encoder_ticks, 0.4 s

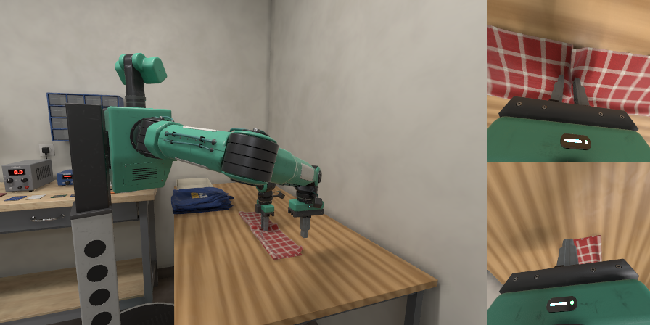R joints 76 79 -92 104 -96 75 -47, 494 -506 111, 0 0 -100, -95 30 0, 0. L joints 76 -17 -108 55 86 -72 59, 544 -224 14, 0 1 -100, -29 -96 -1, 19. Torso joints 680. Base. Camera -98 -1018 477, 54 83 -15, 84 -55 1
2918,2952,996,3231,952,2904,1511,0,2912,1850,823,2679,3024,1234,2718,19,680,0,0,2048

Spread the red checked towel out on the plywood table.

2918,2951,997,3230,952,2905,1511,0,2907,1851,821,2675,3023,1237,2714,14,680,0,0,2048
